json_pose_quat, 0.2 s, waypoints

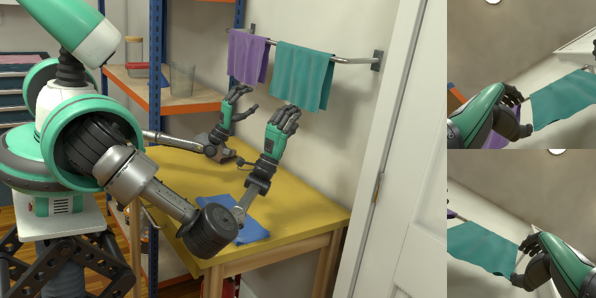R 624 -104 1173, 89 14 44, -44 -6 90, 51, tips 15 14 124, 21 80 125, 4 80 125, -13 80 121, -27 82 109. L 623 116 1171, 88 -12 46, 45 -6 -89, 51, tips 15 -14 125, 21 -80 125, 4 -80 125, -13 -80 122, -27 -81 109. Base. Camera -119 -964 1515, 48 79 -38, 87 -49 7
{"right": {"position": [0.624, -0.104, 1.173], "rotation": [0.554, 0.344, 0.402, 0.642], "gripper": 0.051, "thumb": [0.015, 0.014, 0.124], "index": [0.021, 0.080, 0.125], "middle": [0.004, 0.080, 0.125], "ring": [-0.013, 0.080, 0.121], "little": [-0.027, 0.082, 0.109]}, "left": {"position": [0.623, 0.116, 1.171], "rotation": [0.562, -0.342, 0.392, -0.643], "gripper": 0.051, "thumb": [0.015, -0.014, 0.125], "index": [0.021, -0.080, 0.125], "middle": [0.004, -0.080, 0.125], "ring": [-0.013, -0.080, 0.122], "little": [-0.027, -0.081, 0.109]}, "base": [0.000, 0.000, 0.000]}

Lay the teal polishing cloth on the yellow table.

{"right": {"position": [0.657, -0.105, 1.186], "rotation": [0.552, 0.348, 0.406, 0.640], "gripper": 0.055, "thumb": [0.015, 0.012, 0.124], "index": [0.021, 0.082, 0.125], "middle": [0.004, 0.082, 0.125], "ring": [-0.013, 0.082, 0.121], "little": [-0.027, 0.085, 0.109]}, "left": {"position": [0.656, 0.114, 1.181], "rotation": [0.560, -0.345, 0.398, -0.640], "gripper": 0.055, "thumb": [0.015, -0.012, 0.124], "index": [0.021, -0.081, 0.125], "middle": [0.004, -0.081, 0.125], "ring": [-0.013, -0.082, 0.122], "little": [-0.028, -0.085, 0.109]}}
